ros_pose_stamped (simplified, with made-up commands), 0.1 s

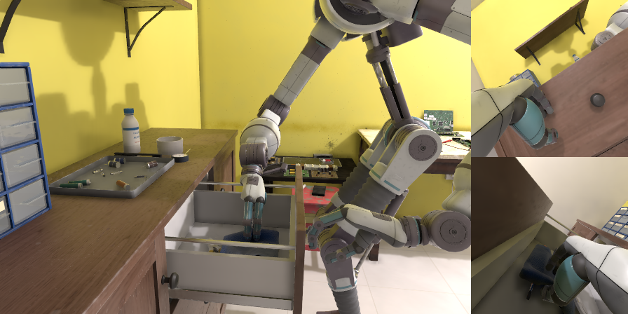R 329 304 51, -1 28 -96, 1 96 28, 36, tips 21 30 153, 30 86 154, 6 86 155. L 153 478 111, 71 0 -70, -70 1 -71, 35, tips 21 -30 153, 30 -86 155, 6 -86 154. Camera 233 1221 520, 16 -95 -26, -99 -16 -1
right_pose: {position: {x: 0.3292, y: 0.3042, z: 0.0510}, orientation: {x: -0.002, y: -0.990, z: -0.142, w: 0.007}}
right_gripper: {position: 0.0357}
right_thumb: {thumb_x: 0.0213, thumb_y: 0.0300, thumb_z: 0.1531}
right_index: {index_x: 0.0297, index_y: 0.0862, index_z: 0.1545}
right_middle: {middle_x: 0.0060, middle_y: 0.0861, middle_z: 0.1545}
left_pose: {position: {x: 0.1530, y: 0.4775, z: 0.1110}, orientation: {x: -0.650, y: 0.655, z: -0.271, w: 0.275}}
left_gripper: {position: 0.0349}
left_thumb: {thumb_x: 0.0208, thumb_y: -0.0305, thumb_z: 0.1531}
left_index: {index_x: 0.0298, index_y: -0.0861, index_z: 0.1550}
left_middle: {middle_x: 0.0059, middle_y: -0.0856, middle_z: 0.1541}

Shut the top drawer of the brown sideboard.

right_pose: {position: {x: 0.3288, y: 0.2948, z: 0.0520}, orientation: {x: -0.003, y: -0.992, z: -0.126, w: 0.007}}
right_gripper: {position: 0.0358}
right_thumb: {thumb_x: 0.0213, thumb_y: 0.0301, thumb_z: 0.1530}
right_index: {index_x: 0.0297, index_y: 0.0865, index_z: 0.1544}
right_middle: {middle_x: 0.0059, middle_y: 0.0865, middle_z: 0.1545}
left_pose: {position: {x: 0.1532, y: 0.4774, z: 0.1109}, orientation: {x: -0.650, y: 0.655, z: -0.271, w: 0.275}}
left_gripper: {position: 0.0352}
left_thumb: {thumb_x: 0.0209, thumb_y: -0.0301, thumb_z: 0.1531}
left_index: {index_x: 0.0298, index_y: -0.0860, index_z: 0.1545}
left_middle: {middle_x: 0.0058, middle_y: -0.0849, middle_z: 0.1536}
